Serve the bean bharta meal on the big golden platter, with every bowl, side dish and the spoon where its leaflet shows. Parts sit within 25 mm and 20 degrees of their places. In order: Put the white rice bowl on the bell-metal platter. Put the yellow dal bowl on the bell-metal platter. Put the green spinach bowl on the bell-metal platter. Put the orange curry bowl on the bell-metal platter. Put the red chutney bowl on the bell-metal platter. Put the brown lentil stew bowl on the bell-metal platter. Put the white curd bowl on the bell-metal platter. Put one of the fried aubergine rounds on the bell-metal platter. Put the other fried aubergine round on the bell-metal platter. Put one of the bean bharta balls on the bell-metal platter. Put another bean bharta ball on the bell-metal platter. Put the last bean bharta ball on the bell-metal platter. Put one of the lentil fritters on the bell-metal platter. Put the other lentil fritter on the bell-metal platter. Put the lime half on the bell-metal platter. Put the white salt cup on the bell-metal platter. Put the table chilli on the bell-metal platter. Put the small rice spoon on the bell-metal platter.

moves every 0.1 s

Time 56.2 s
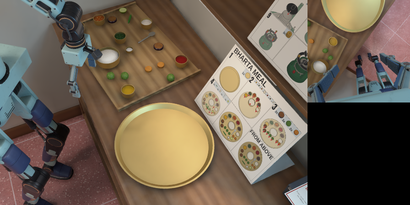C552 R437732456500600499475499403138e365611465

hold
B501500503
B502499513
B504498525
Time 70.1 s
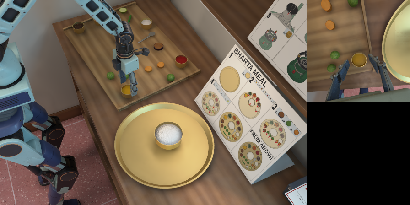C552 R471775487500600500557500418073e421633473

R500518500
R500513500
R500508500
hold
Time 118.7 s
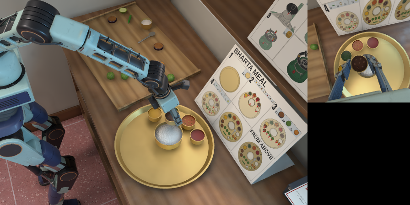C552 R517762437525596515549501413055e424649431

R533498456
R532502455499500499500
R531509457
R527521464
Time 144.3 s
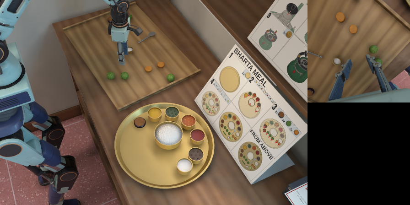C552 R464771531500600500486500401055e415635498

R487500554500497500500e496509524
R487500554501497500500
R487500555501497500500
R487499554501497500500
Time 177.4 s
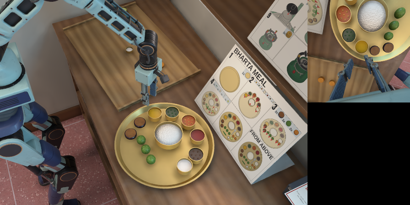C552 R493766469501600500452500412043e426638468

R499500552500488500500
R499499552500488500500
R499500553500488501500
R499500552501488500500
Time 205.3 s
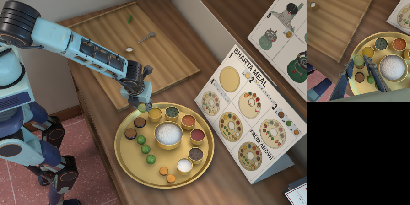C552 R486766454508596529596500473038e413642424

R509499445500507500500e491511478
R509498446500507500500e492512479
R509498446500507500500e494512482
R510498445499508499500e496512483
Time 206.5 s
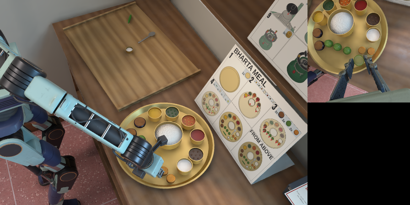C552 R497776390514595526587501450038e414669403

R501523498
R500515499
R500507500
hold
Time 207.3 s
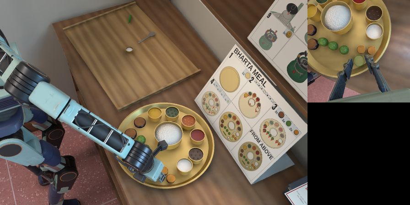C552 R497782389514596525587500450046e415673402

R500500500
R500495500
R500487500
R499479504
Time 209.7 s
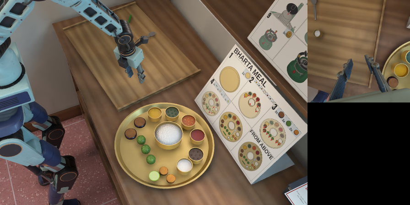C552 R478769499512598516583499444047e420632460

R490501555499501501500
R491501554
R491501555499500501500
R491501554499501501500
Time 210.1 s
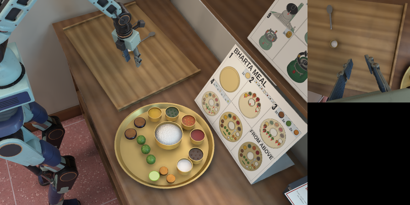C552 R474769522511598515583499444047e420633477

R491501556499501501500
R491500554499501501500
R491501551499501501500
R493502543
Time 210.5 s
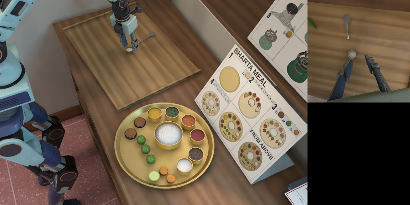C552 R471770543510599513582500442047e420636493

R495503531
R497502517
R499501506
hold
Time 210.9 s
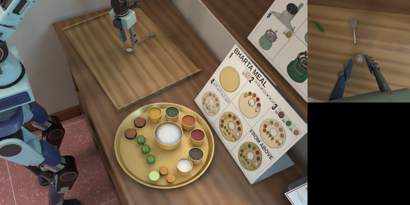C552 R469771552510599513582499442047e419638499

hold
hold
hold
R500505500500500501505
R499511501
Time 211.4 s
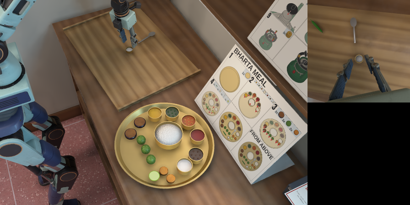C552 R469771552509599513582500442047e420639499

R500518501
R500520501
R500518500
R500512500
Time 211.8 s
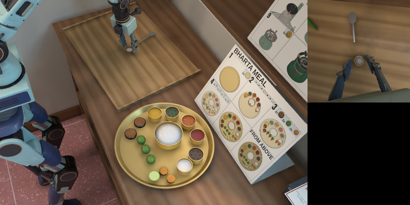C552 R469779552509599513582500442052e423643501

R500506500
hold
hold
hold
R500500500500500500479
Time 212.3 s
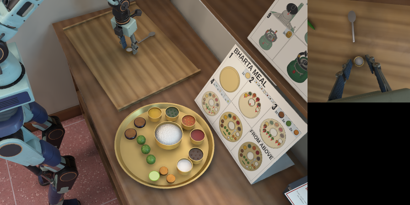C552 R469781552509599513582500442052e423644502

hold
hold
hold
hold
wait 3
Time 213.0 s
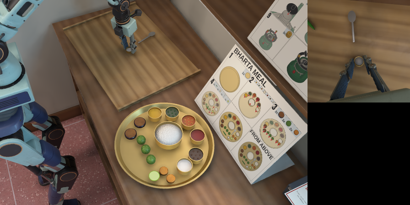C552 R469781552509599513582500442034e423644502

R500492500
R500484499
R500481493
R501485485500499500500
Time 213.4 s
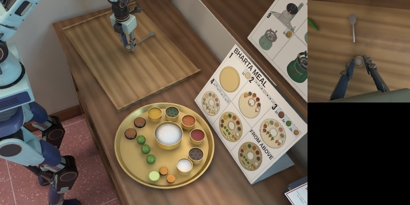C552 R469776551509599513582500442034e421641500

R503489471
R504493457500500500500
R505496450
R505498447
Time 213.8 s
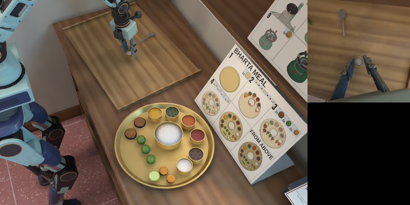C552 R471772537509599513582500443034e421635488

R505499446
R505499446
R505500445
R506500446
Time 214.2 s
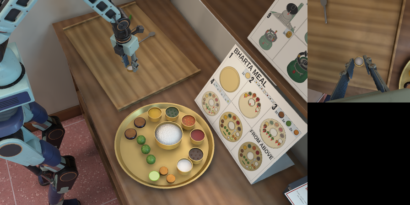C552 R473772510509599513582500443034e421633473

R506499447
R505499446
R505499446
R505499445499500499500
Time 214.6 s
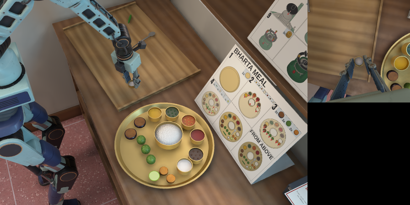C552 R475771487509599513582500443034e419632458

R505499445
R505499445
R506499446
R506499445
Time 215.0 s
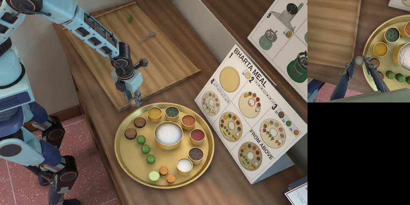C552 R478771463509599513582500443034e416633444

R506499446e492509467
R505499446e491510467
R505499445e492510471
R505499446e493510474
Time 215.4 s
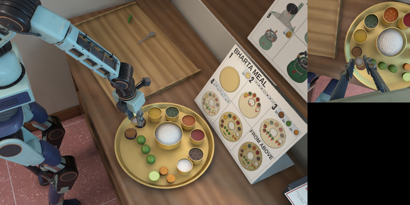C552 R480770439509599513582500443034e413637430

R506499445e494512475
R506500445e495514476
R506501447500500499500e495515477
R505502447
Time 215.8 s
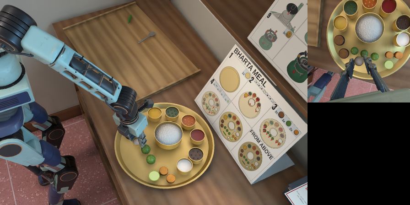C552 R482771416509599513582500443034e410644419

R505507450
R504513457
R503519473
R501521489
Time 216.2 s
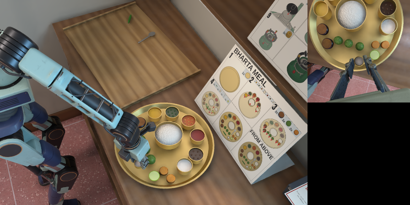C552 R484776398509599514582501443034e411653411

R501519498
R501514500
hold
R500502500
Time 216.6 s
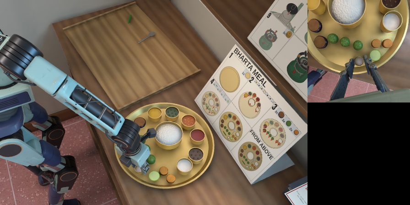C552 R484782397509599513582500443034e413657410

hold
hold
R500500500500500500510
R500499500500500500508
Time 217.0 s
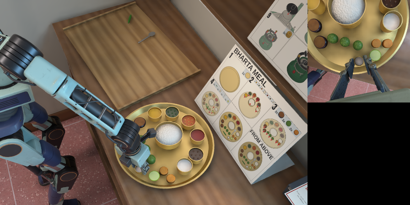C552 R484782397509599513582500443037e413657410

hold
hold
R500496500
R500488500
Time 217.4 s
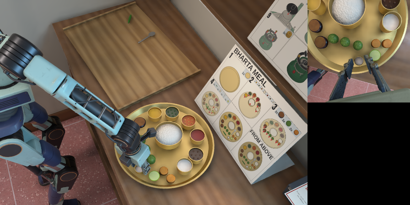C552 R484781397509599513582500443043e413656410

R499481505
R499478512
R498482525
R497487540
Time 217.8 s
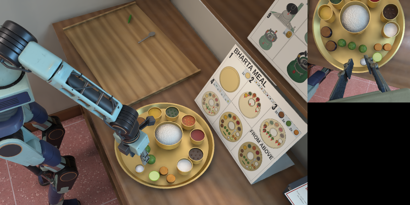C552 R484773403509599513582499443043e410649414

R496493551500498501500
R495497556501497501500
R495499556501497500500
R495499555500496500500
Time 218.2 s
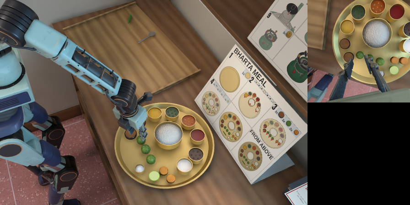C552 R482771429509599513584499446043e412641424

R495500555500496501500
R496500555501496501500
R496500555501496500500
R495500556500496500500
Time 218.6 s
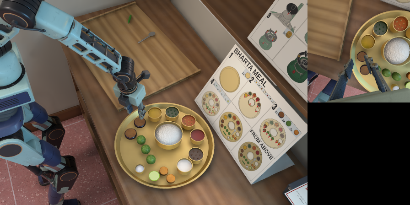C552 R480771453508599514587500451043e415636435

R495500556500496500500
R495500556500496500500
R495499555501496500500
R495499556501496501500
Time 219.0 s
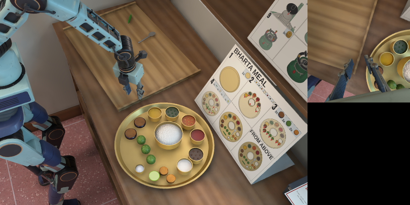C552 R477771477507599514590500457043e418634448

R496500555500496501500
R496500556500496500500
R495500556501496500500
R495499555501496500500
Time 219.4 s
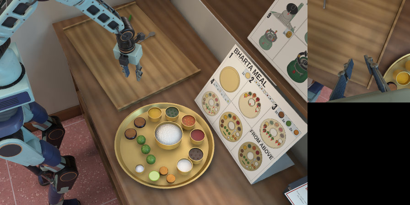C552 R476771499506599514592500461043e421634462

R496500554500496500500
R495500555500496500500
R495500556501496500500
R496499556501496500500
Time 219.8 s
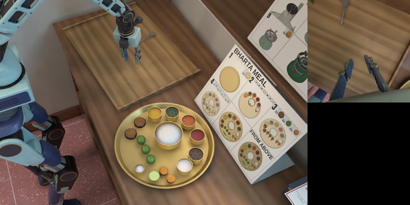C552 R473770526505599515595500468043e424636476

R496499555501496500500
R495500556500496500500
R495500555500496500500e505513529
R495500555501496500500
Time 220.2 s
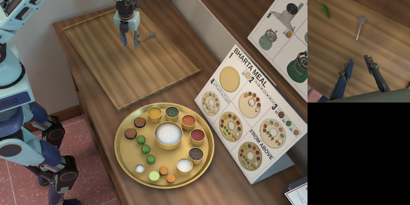C552 R471770551504599515596500474043e425641489

R496499555501496500500
R496499555501496500500
R496499556501496499500
R496500555501496499500
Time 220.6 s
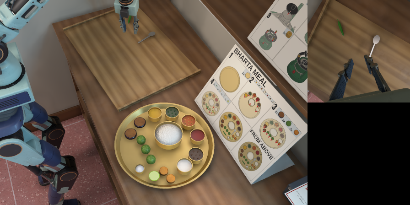C552 R469770575503599515598500479043e426648503

R496500555500496500500
R496500556500496500500
R496500555501497500500
R496501552501498499500
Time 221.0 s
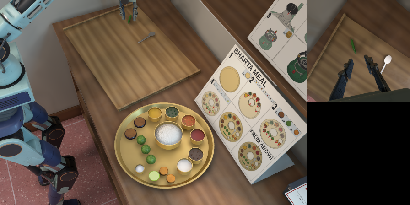C552 R467770599502599515599501484043e425661518

R497501543501498499500
R498502531
R500502517
R500501507
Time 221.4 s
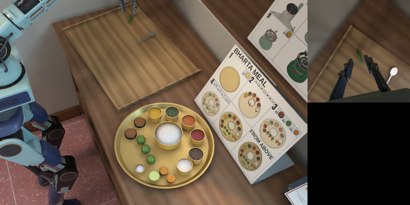C552 R466771610502599515599500486043e422672528

hold
hold
hold
hold
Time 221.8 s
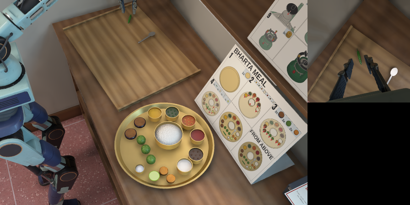C552 R466771610503599516599500486043e422671528

R501508501500500500485
R501517502
R501524501500501501500
R501524500
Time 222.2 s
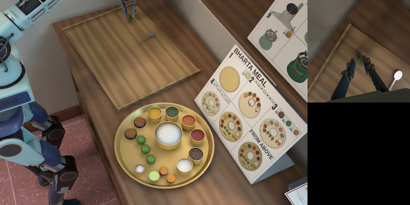C552 R466779611502599515599501485028e423676529

R500518500
R500510500
R500505500
R500504500
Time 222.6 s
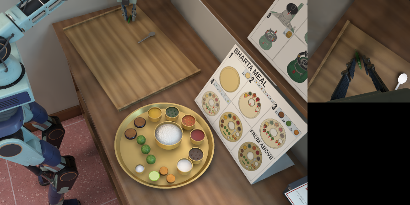C552 R467783611502599516599501485028e423679530

hold
hold
R500503500
R500504500
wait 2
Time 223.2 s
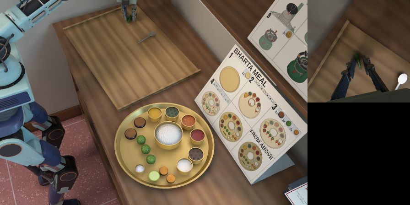C552 R467783611502599516599500485027e423680530

R499502500500500500481
R499501500
hold
hold
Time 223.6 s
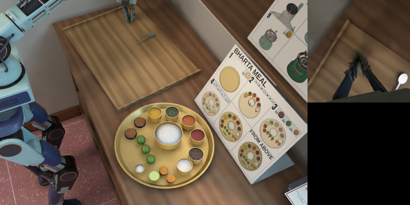C552 R466783611503599516599500485011e423679530

hold
hold
R500491500500500500497
R500483499
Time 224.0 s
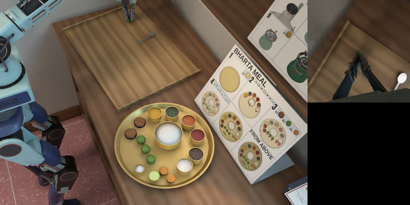C552 R467781611503599516599500485011e423678530

R500481493500499500500
R500485484
R502489469500503500500
R502493457500506500500
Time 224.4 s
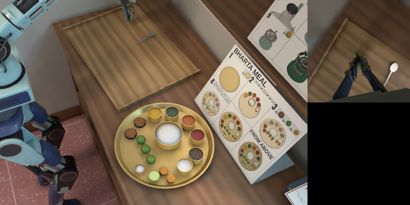C552 R467775604503599516599500484011e424668524

R502497451499511501500
R501499451499516501500
R501500454499518501500
R501499455499519500500
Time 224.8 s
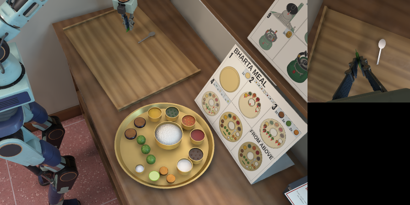C552 R468774580506599515592500460011e424653513

R502500456499519500500
R502500456499519501500
R502500455499519501500
R501500456499519500500
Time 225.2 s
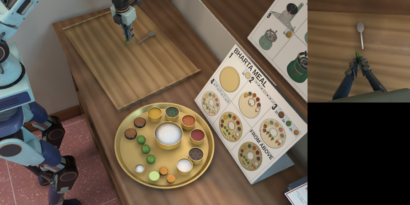C552 R469774561510599512576500435011e420644506

R501500456499519500500
R502500456500518501500
R502500455500518501500
R502500455499519501500
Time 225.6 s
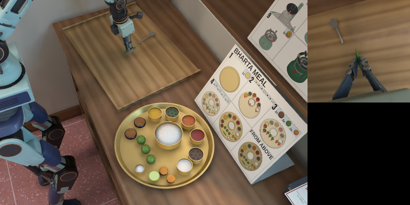C552 R470774544512599510558501419011e418637500

R502499456499519500500
R502500456499519500500
R502500456499519500500
R501500457499518501500
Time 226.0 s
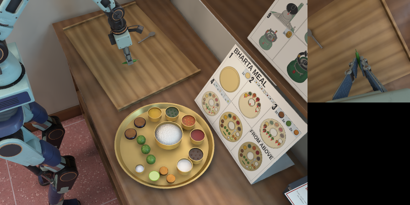C552 R471774522515599505529500404011e415633495

R501499455499519501500
R502500456500519500500
R502500456500518500500
R502500455499518500500
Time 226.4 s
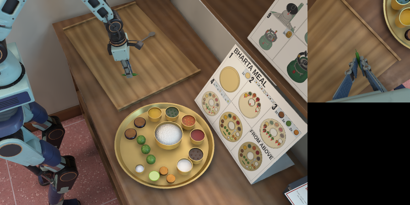C552 R471773503515599501501501400011e415630489

R502500456499519500500
R502499457499519500500
R502499455499519501500
R502499456500519501500e503499483
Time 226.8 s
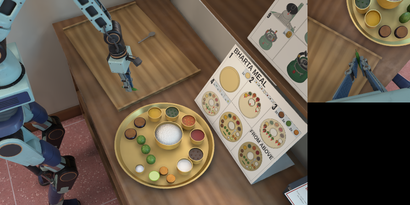C552 R472773483515599496473500404011e415629484

R502500456500519500500e503500482
R501500456499518500500
R501500456499518500500
R502500457500519500500
